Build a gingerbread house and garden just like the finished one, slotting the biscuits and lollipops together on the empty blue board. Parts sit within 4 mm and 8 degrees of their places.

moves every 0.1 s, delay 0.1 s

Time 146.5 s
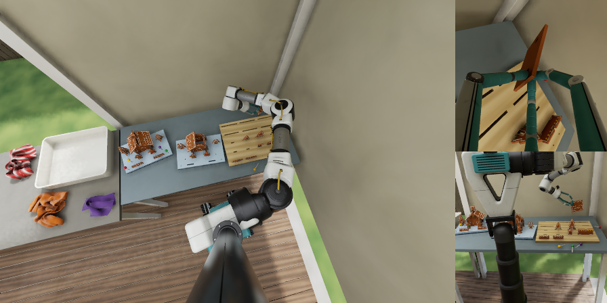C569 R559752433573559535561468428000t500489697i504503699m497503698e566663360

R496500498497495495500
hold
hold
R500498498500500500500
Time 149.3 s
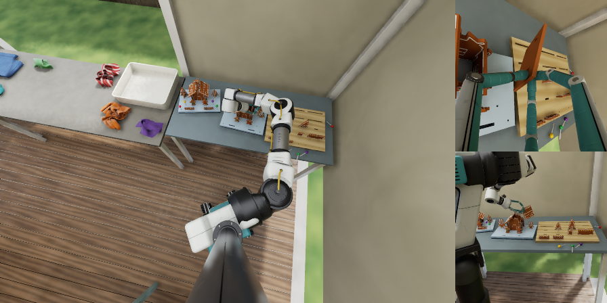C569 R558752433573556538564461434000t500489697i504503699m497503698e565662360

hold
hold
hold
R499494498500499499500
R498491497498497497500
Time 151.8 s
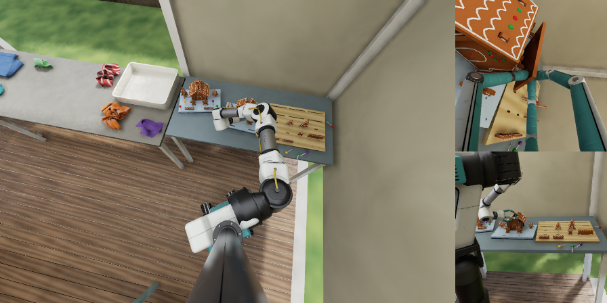C569 R546763432575533558555421474000t500490697i504503699m497503698e546671361

R498499498503501499500
R499498498
hold
hold
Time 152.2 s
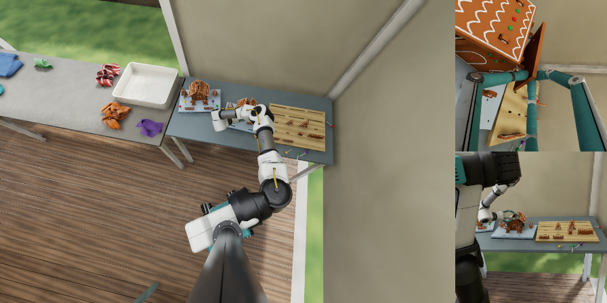C569 R546763432576531557554421471000t500490697i504503699m497503698e544674361

R499500499501500499500
R498502500502499498500
R497504500
R496504500
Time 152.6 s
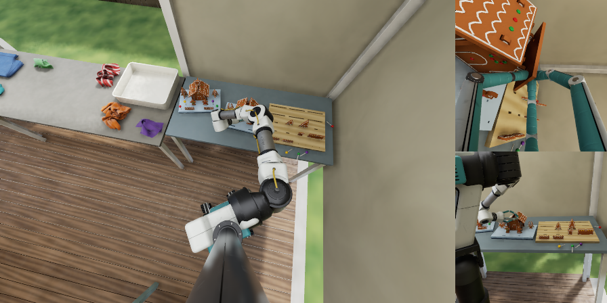C569 R545764432576529558553421470000t500490697i504503699m497503698e543675360

R496503500
R496503499
R495503499
R496503499
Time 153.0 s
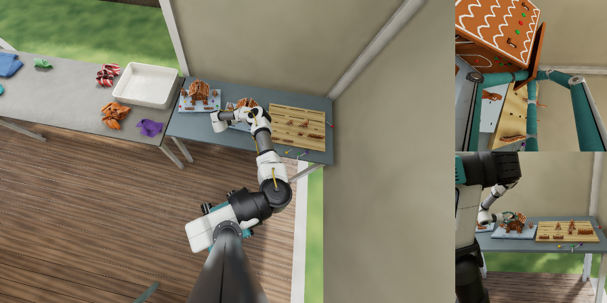C569 R544766432576529559553421470000t500490697i504503699m497503698e540677360

hold
R498500499
hold
hold
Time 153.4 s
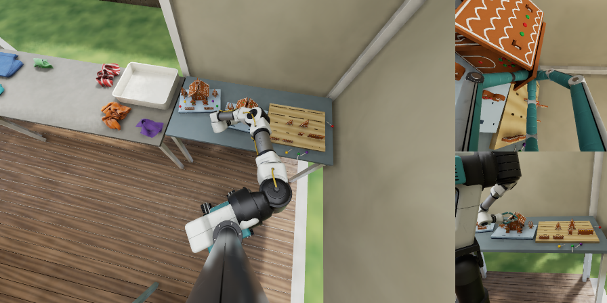C569 R543767433576529559553421470000t500490697i504503699m497503698e540678359

hold
Rt500521492i471483484m528483484
R499498498t500507498i490494496m510494496
Rt500499500i501500500m499500500
Rt500499500i501500500m499500500
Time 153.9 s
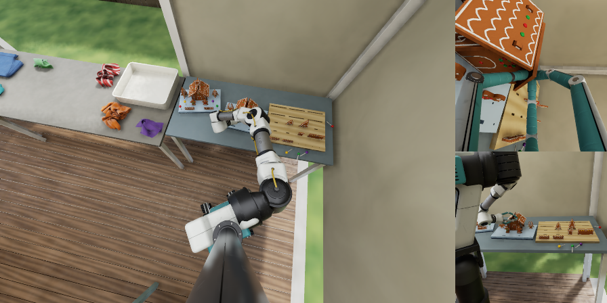C569 R543767432576529559553421470003t500488697i505504700m496504699e540678359

Rt500499499i501500499m499500499
R499498498t500499499i501500499m499501499
R495496495t500495500i505503499m494503499
R491495492t500492502i508505500m488505500
R485493487i508504501m490504501
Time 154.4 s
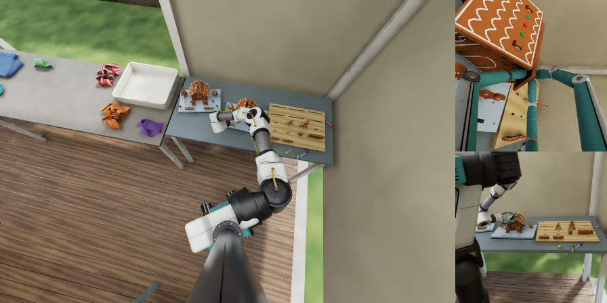C569 R543766432576529559553421470013t500483697i509506699m492506698e539678359

R482490484t500498502m495502501
R482484482500501503500t500501501
R487479481501503508500t500503500
R506479486502506518500
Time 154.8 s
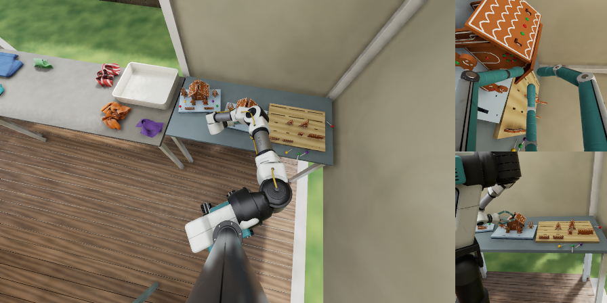C569 R537763427575530558554422470025t500479700i516509700m484510699e538676360

R526483491503509527500
R543488497504513534500
R550492499504516538500
R551494501503518538500
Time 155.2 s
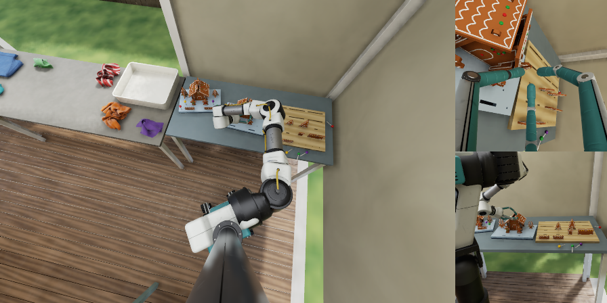C569 R546760424569551552572443460024t500481699i516509700m484510699e556666361

R550494501502519536500
R544500501501518531500
R536506501500515525500
R523512500500510516500
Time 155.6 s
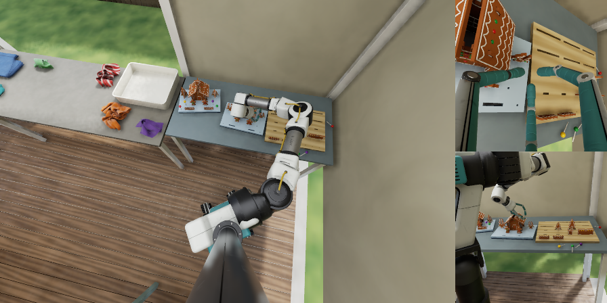C569 R560761424553575540578475443024t500481699i516509700m484510699e583660354

R511513500
R503510499500502503500
hold
hold
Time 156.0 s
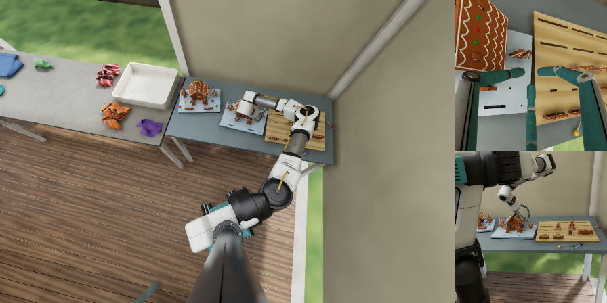C569 R564766424547580536576483438024t500481699i516509700m484510699e590662350

hold
B501500499
B507500492
B519498478
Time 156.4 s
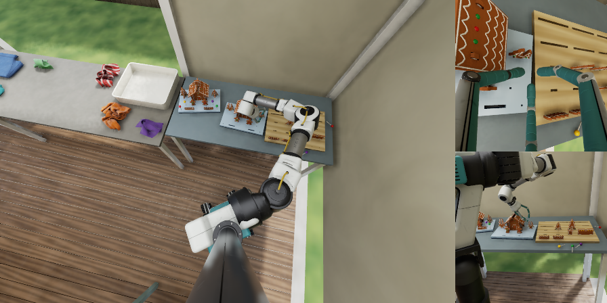C569 R564766424547580537576483438024t500481699i516509700m484510699e590662350

B533496462
B544494448
B553493437
B559491430
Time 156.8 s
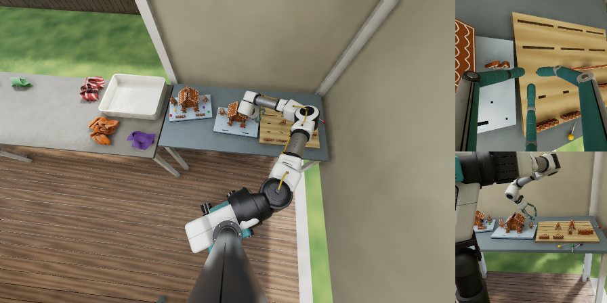C569 R565766425547580537576483438024t500481699i516509700m484510699e592662351

B561491427
B559491429
R500498498 B555493435
B547494444
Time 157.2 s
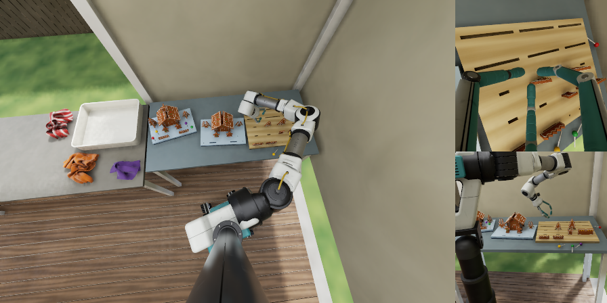C569 R565766424547580536576483438024t500481699i516509700m484510699e590662349

B536496456
B523497472
B510499488
hold
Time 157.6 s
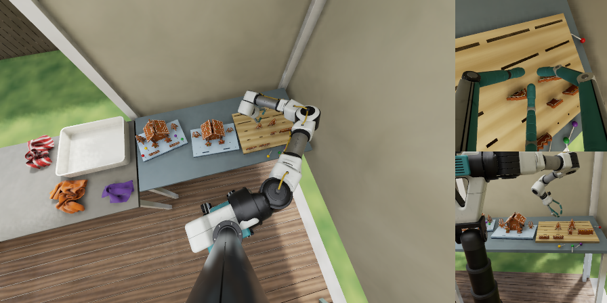C569 R564766423547580536576483438024t500481699i516509700m484510699e590662348

hold
hold
hold
hold
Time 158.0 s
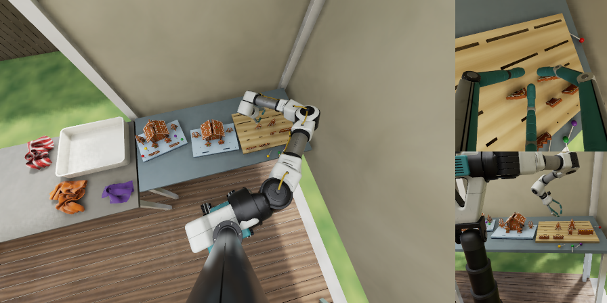C569 R564766424547580537576483438024t500481699i516509700m484510699e591662350

hold
hold
hold
hold
R501492498500501501500
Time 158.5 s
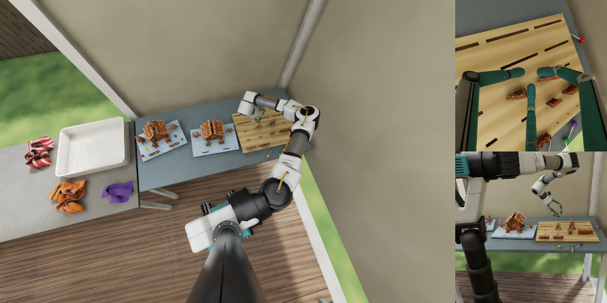C569 R564766424547580536576483438024t500481699i516509700m484510699e591662350

R504486498500502503500
R513482498499508510500
R525485497497514517500
R538490497495522525500
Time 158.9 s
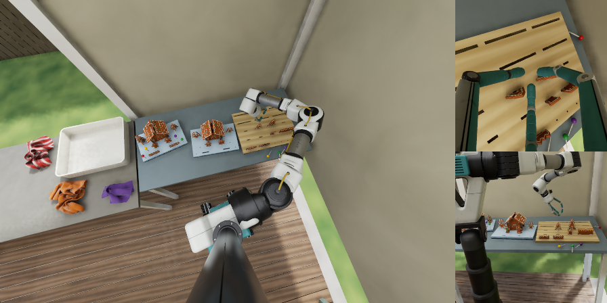C569 R566762424544583534574488434024t500481699i516509700m484510699e594660348

R547495497493527529500
R551498497491531530500
R550499498489532529500
R545503498489530526500
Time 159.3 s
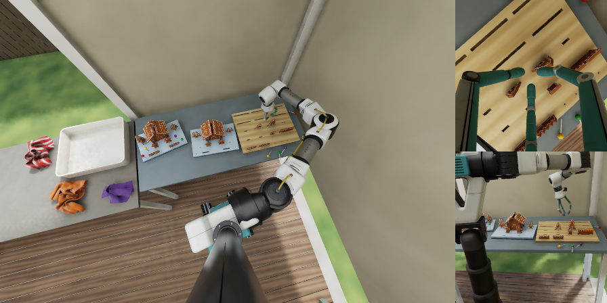C569 R580762422522596515551501414024t500481699i516509700m484510699e605660339

R538508498490525521500
R525513498493517514500
R513515498
R503510498
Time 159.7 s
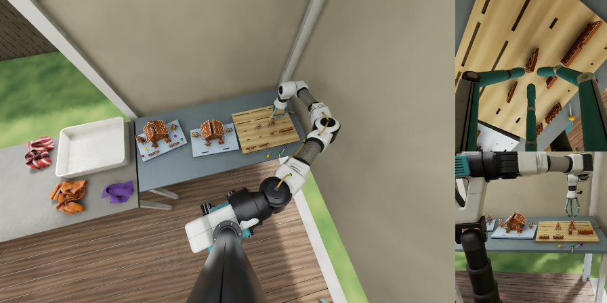C569 R590766420501600500526500403024t500481699i516509700m484510699e608663336

hold
R498500497500500500500
hold
hold
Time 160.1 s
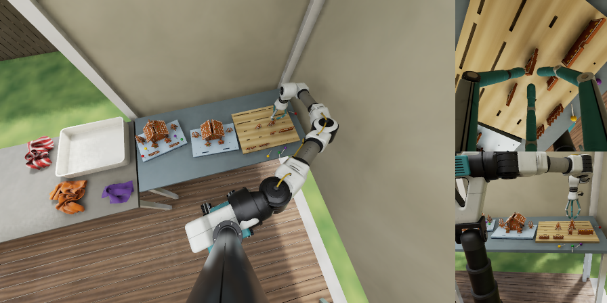C569 R591768420500600500524500403024t500481699i516509700m484510699e607665337

hold
R500504498
R501511498
R501516498500501500500
R501517499
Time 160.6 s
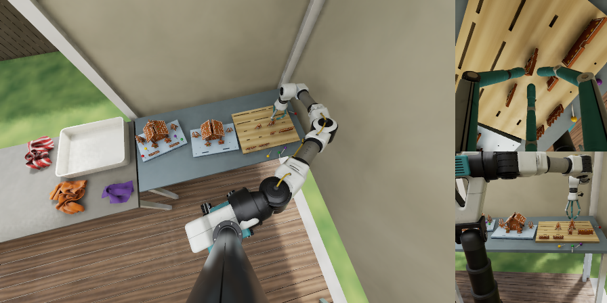C569 R591770420500600500525500403024t500481699i516509700m484510699e607666337

R500511499
hold
hold
hold
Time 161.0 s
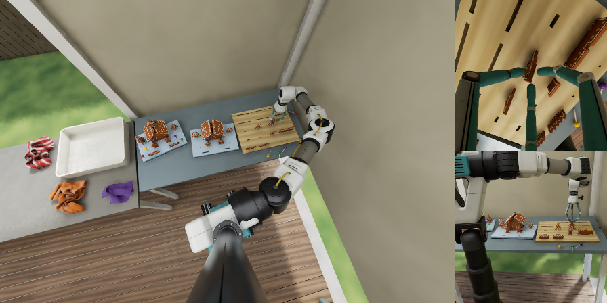C569 R591775420500600499524499403024t500481699i516509700m484510699e605668338

R499499498t500502500i497499500m502499500
R499499498501500500500t500504500i495498500m504498500
Rt500504500i495497500m504498500
Rt500504500i496497500m504498500
Rt500504500i496497500m504497500
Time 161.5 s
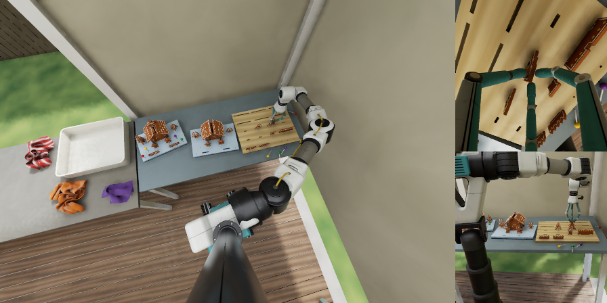C569 R591775420500600500524500403015t500485699i511506700m488507699e606668338

Rt500504500i495497500m504497500
Rt500499500i499500500m504497500
Rt500499500m504497500
Rm504497500
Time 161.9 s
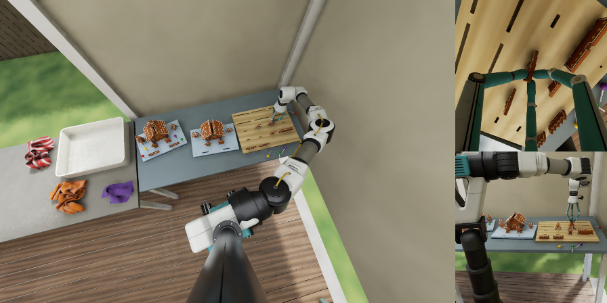C569 R591775420500600500524500403009t500487700i508505700m492505700e606668338

Rt500502499i498498499m501499499
Rt500509497i488493495m510494495
R499497498t500516494i479488490m519489490
R499493498t500520492i477486488m524485487
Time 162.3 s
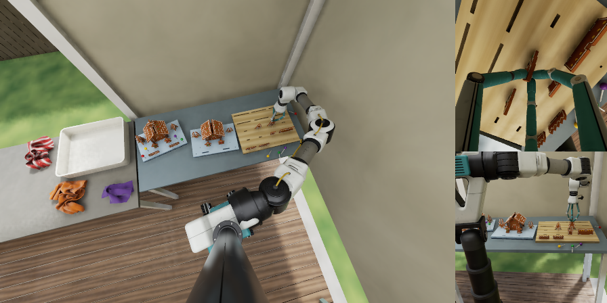C569 R591775420500600500524500403005t500487699i506504699m495504699e606668337

R499486498
R499478498i478486488
R498471497500499500500
R494461496500498500500
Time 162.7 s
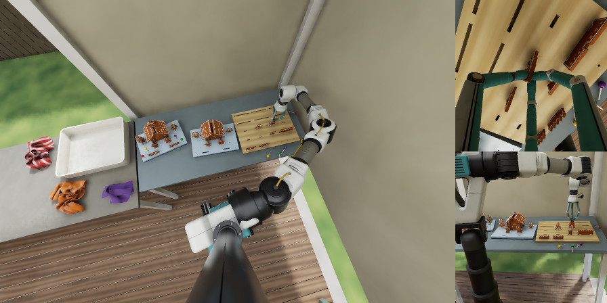C569 R591772420500600500524500403001t500489698i504503698m496503698e607666337

R487453496500496500500
R472452493500492500500
R458457490500488500500e500485502
R444468488499484500500
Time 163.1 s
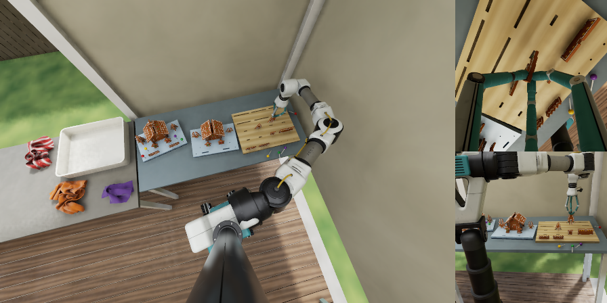C569 R587758420500600501528501404001t500489698i504503698m496503698e610661335

R437477487499482500500
R433484486499481500500
R433486486500480500500
R433486486500480500500
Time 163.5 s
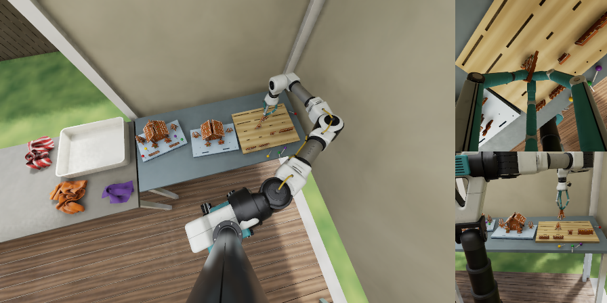C569 R568750416500600500546500411001t500489698i504503698m496503698e607658337

R433486486500480500500
R432487486500481500500e475496520
R432487486500481500500
R433487485500481500500
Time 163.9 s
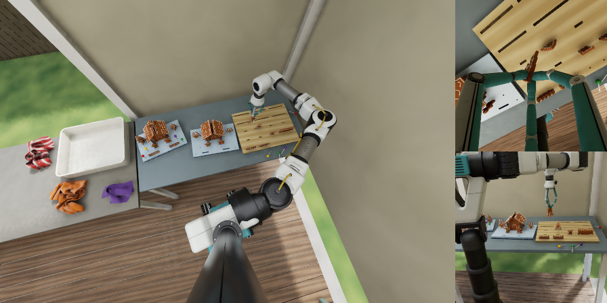C569 R545746412500600500566500424001t500489698i504503698m496503698e601658343

R433486485500480500500
R433487485500480500500
R433487486500480501500
R432487486500481501500
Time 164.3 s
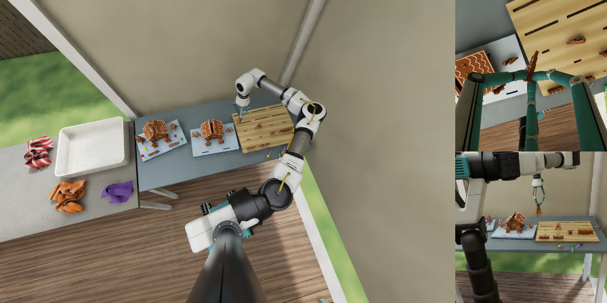C569 R523741408500600500581500441001t500489698i504503698m496503698e590655350

R433487486500481500500
R433487486500480500500
R433487486500480500500
R433487486500480500500
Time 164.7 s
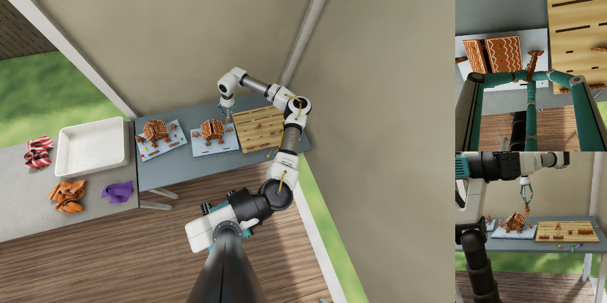C569 R500737404500600500592500461001t500489698i504503698m496503698e576654357

R433487486500481500500
R433487486500481500500e445495510
R433487486500481501500e446495507
R433487486501480501500e443495505
